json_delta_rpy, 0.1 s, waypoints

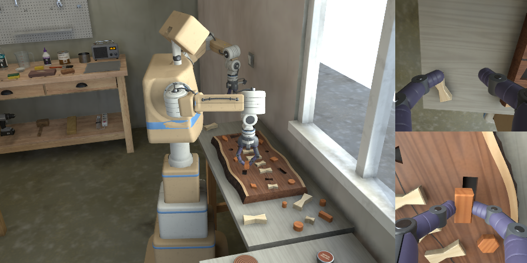R 325 -142 91, 0 0 -100, -99 17 0, 13, tips 0 -12 145, 0 18 146. L 300 400 167, 0 0 -100, 34 -94 0, 40, tips 0 29 146, 0 -28 147. Base. Camera 125 -1605 996, -2 89 -45, 100 0 -4

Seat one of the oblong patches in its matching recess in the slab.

{"right": {"position": {"x": -8.7, "y": -3.8, "z": -15.3}, "rotation": {"roll": 0.0, "pitch": 0.1, "yaw": 0.1}, "grip": 0.00, "thumb": {"thumb_x": 0.0, "thumb_y": 34.1, "thumb_z": -22.1}, "index": {"index_x": 0.0, "index_y": -52.0, "index_z": -40.0}}, "left": {"position": {"x": -0.5, "y": 0.4, "z": -1.6}, "rotation": {"roll": 0.2, "pitch": 0.1, "yaw": 0.0}, "thumb": {"thumb_x": 0.0, "thumb_y": -0.2, "thumb_z": 0.0}, "index": {"index_x": 0.0, "index_y": 0.9, "index_z": 0.0}}, "base": {"forward": -0.2, "left": 1.1, "turn_left": 0.0}}
